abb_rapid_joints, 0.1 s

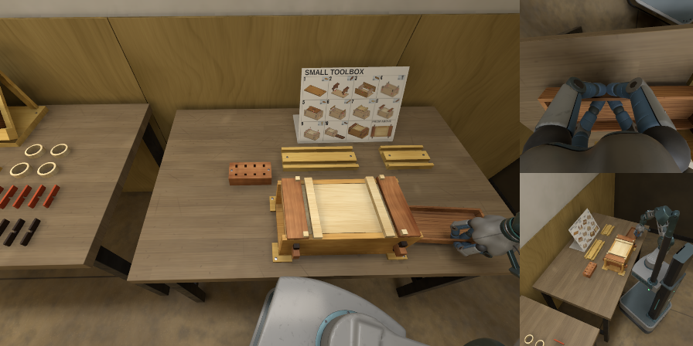R joints 85 -60 35 105 -10 33 -83, 474 -299 838, 16 8 -98, 42 89 14, 9, tips 0 -13 155, 13 0 156, 0 15 156, -15 0 155. Torso joints 584. Base. Head 22 54. Camera 8 190 1546, 54 22 -81, 37 -93 0
MoveAbsJ [85.1,-59.9,34.8,105.2,-9.8,33.3,-83.5], vmax, fine, tool0;
g_MoveTo 8.9;
Set_thumb [0.0,-12.8,155.2];
Set_index [12.9,0.0,156.1];
Set_middle [0.0,15.0,156.1];
Set_ring [-15.1,0.0,155.5];
Set_torso [583.9];
Set_base [0.0,0.0,0.0];
Set_head [22.0,54.0];

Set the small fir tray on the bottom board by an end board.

MoveAbsJ [84.7,-59.9,34.9,104.9,-10.1,33.7,-83.9], vmax, fine, tool0;
g_MoveTo 0.0;
Set_thumb [0.0,5.2,144.2];
Set_index [-22.1,3.0,129.1];
Set_middle [0.0,-22.0,127.1];
Set_ring [19.8,3.0,127.6];
